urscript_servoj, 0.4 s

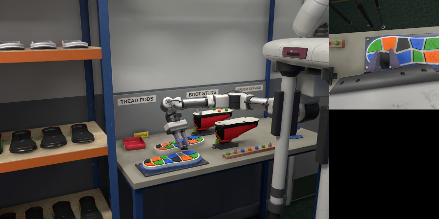R joints -21 86 -89 72 -58 103 -108, 452 467 82, -55 -26 -79, -43 90 0, 28. Torso joints 625. Base. Camera -907 768 597, 96 -15 -23, -16 -99 -2
servoj([-0.3716, 1.5084, -1.5559, 1.2625, -1.0157, 1.7941, -1.8871])
rq_move(191)
set_torso([0.625])
set_base([0.000, 0.000, 0.0000])

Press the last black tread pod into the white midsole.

servoj([-0.4020, 1.4893, -1.5653, 1.2320, -1.0320, 1.7804, -1.8998])
rq_move(216)
set_base([0.000, 0.000, 0.0001])
